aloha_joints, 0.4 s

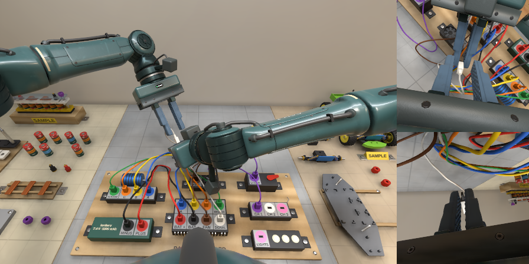R joints 91 24 -108 119 30 -57 82, 460 46 921, 62 45 -64, -60 80 -1, 8. L joints 95 21 -102 62 138 -92 76, 479 60 968, -51 -39 -76, -60 80 -1, 26. Torso joints 364. Base. Head 0 43. Camera 112 0 1297, 73 0 -68, 0 -100 0
[1.657, 0.360, -1.784, 1.084, 2.410, -1.612, 1.321, 0.24, 1.593, 0.414, -1.884, 2.072, 0.531, -0.991, 1.436, 0.07, 0.364, 0.000, 0.000, 0.000, 0.000, 0.752]

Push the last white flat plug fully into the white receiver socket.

[1.655, 0.361, -1.783, 1.085, 2.409, -1.612, 1.321, 0.24, 1.599, 0.414, -1.887, 2.073, 0.534, -0.989, 1.438, 0.00, 0.362, 0.000, 0.000, 0.000, 0.000, 0.752]
